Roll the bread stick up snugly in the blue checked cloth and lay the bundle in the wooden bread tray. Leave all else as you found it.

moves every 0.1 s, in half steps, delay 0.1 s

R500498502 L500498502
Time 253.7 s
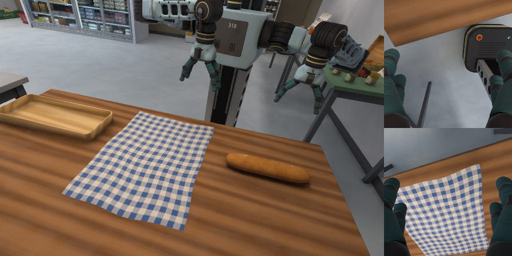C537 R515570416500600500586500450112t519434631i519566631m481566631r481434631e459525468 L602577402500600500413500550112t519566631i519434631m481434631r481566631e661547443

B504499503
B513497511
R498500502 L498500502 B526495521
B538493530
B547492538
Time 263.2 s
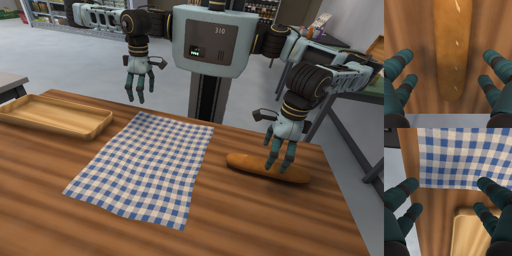C537 R462585407501600500475500403069t519457631i519543631m481543631r481457631e402533456 L568592349500600499525501597084t519550631i519450631m481450631r481550631e630543394

R494574525e497520516
R501548515
hold
R501508504
hold
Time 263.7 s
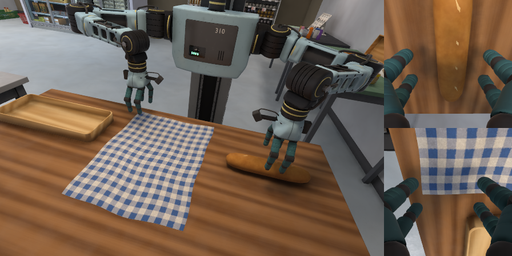C537 R461596411500600500473500404069t519457631i519543631m481543631r481457631e401536458 L568592349500600499525500597084t519550631i519450631m481450631r481550631e630543394

hold
hold
hold
L503500501
hold
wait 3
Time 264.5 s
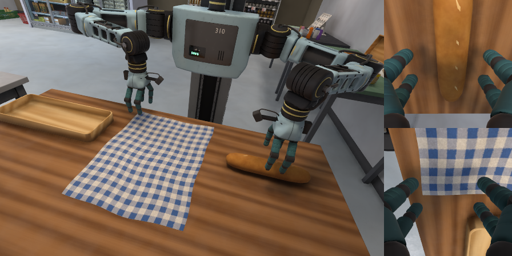C537 R461596411501600500473500404069t519457631i519543631m481543631r481457631e401536458 L568592349500600499525501597084t519550631i519450631m481450631r481550631e630543394

Rt500512500i500488500m500488500r500512500 L494520508t500498500i500503500m500503500r500497500
Rt500504500i500494500m500494500r500506500 L490542514500498500500t500493501i500511501m500511501r500489501
Rt500512499i500481498m500481498r500519498 L489562517t500497500i500504500m500504500r500496500
Rt500505500i500495500m500495500r500505500 L490570514t500492500i500512500m500512500r500488500
Rt500503500i500496500m500496500r500504500 L493568511t500502499i500496499m500496499r500504499
Rt500501500 L496560506
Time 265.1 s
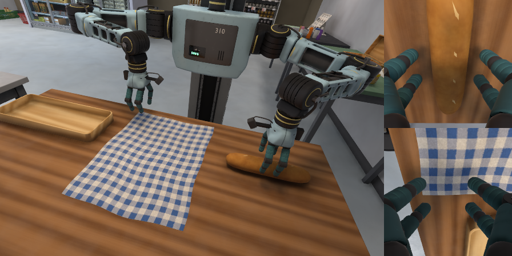C537 R461596411501600500473500404045t519468631i519530631m481530631r481470630e401536458 L567600351501600500524500597072t519545631i519457632m481457632r481543632e630546394

Ri500501500m500501500 L499540504
Lt500502500
hold
hold
hold
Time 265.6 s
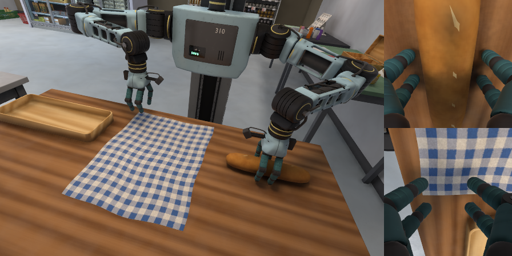C537 R461596411501600500473500404046t519469631i519531631m481531631r481469631e401536458 L566609352500600500524500597078t519548631i519453631m481453631r481547631e630548394

Lt500494500i500507500m500507500r500493500
Lt500488500i500513500m500513500r500487500
Lt500488500
Lt500488500i500512500m500512500r500488500
Lt500488500i500512500m500512500r500488500
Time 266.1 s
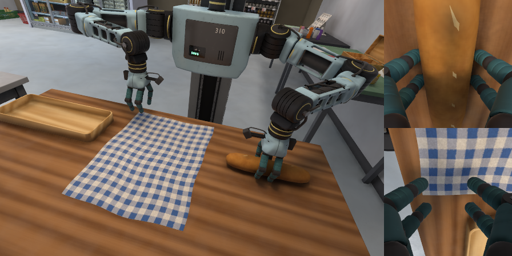C537 R461596411501600500473500404046t519469631i519531631m481531631r481469631e401536458 L566609352500600500524500597054t519535631i519465631m481465631r481536631e630548394

Lt500488500i500512500m500512500r500488500
Lt500498500i500504500m500504500r500496500
Lt500496498i500509498m500509498r500492498
Lt500493498i500515497m500514497r500487497
Li500514497
L499496503i500512498m500512498
L497478503
L491458503i500510498m500510498r500489498e495482491
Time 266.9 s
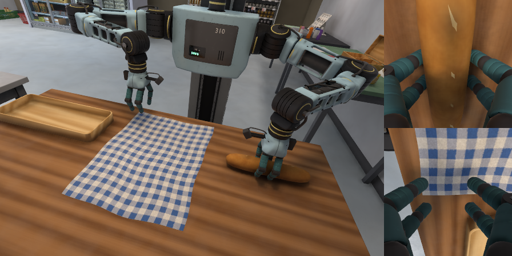C537 R461596411501600500473500404046t519469631i519531631m481531631r481469631e401536458 L566609352500600500524500597045t519531631i519470631m481470631r481531631e630548394

L480442505m500509498e492484488
L465438510e480484477
L438450517
L410464522
L386480526
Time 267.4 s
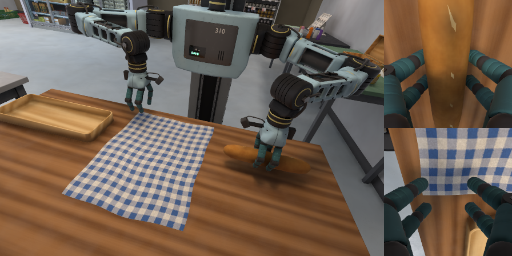C537 R461596411500600500473500404046t519469631i519531631m481531631r481469631e401536458 L561599353500600499524501597042t519529631i519471631m481472631r481530631e627546391

L373490530500502500500
L367496532
L365498533
L365498533501502502500e385508454
L365498533e382504462
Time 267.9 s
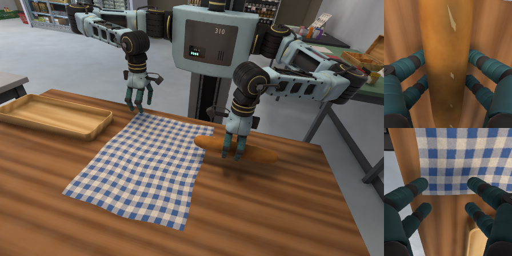C537 R461596411500600500473500404046t519469631i519531631m481531631r481469631e401536458 L537597358501600500525500597041t519529630i519472630m481472630r481529631e609549380

L365498533499502503500
L365500533
L365498533499504503500
L365498533
L367500532
